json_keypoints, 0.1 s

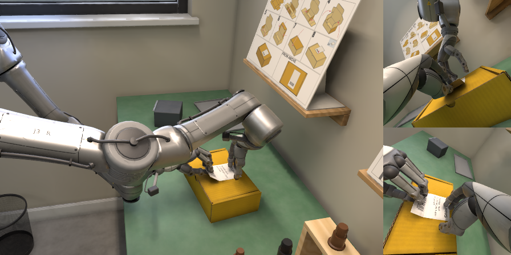R 774 -74 903, -12 -5 -99, 21 97 -7, 44, tips 14 20 134, 25 80 135, 7 81 135, -11 82 132. L 693 -55 899, 74 11 -67, -66 -11 -74, 0, tips 18 -45 134, 25 -57 135, 7 -58 135, -11 -53 131. Base. Camera 456 -781 1495, 21 84 -51, 97 -23 3
{"right": {"points": [788.5, -68.2, 1022.2, 767.4, -105.0, 905.4, 781.1, -42.5, 900.9], "thumb": [13.6, 20.5, 133.9], "index": [24.6, 80.5, 135.2], "middle": [6.6, 81.1, 135.4], "ring": [-10.9, 81.8, 131.6]}, "left": {"points": [604.6, -68.9, 979.4, 686.2, -56.5, 891.8, 699.4, -54.2, 906.7], "thumb": [17.6, -44.9, 133.7], "index": [25.1, -56.8, 134.6], "middle": [6.8, -57.8, 134.5], "ring": [-10.9, -53.4, 131.4]}, "base": [0.0, 0.0, 0.000]}

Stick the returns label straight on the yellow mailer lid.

{"right": {"points": [786.9, -61.2, 1011.9, 766.1, -97.8, 895.1, 779.8, -35.5, 890.6], "thumb": [13.5, 20.3, 133.9], "index": [25.0, 80.1, 135.4], "middle": [6.1, 80.9, 135.4], "ring": [-10.9, 81.7, 131.6]}, "left": {"points": [604.9, -67.5, 974.5, 686.3, -55.7, 886.5, 699.5, -53.4, 901.3], "thumb": [13.6, -54.9, 129.7], "index": [23.2, -50.7, 132.4], "middle": [6.4, -53.3, 132.4], "ring": [-10.9, -52.0, 130.9]}, "base": [0.0, -0.1, 0.000]}
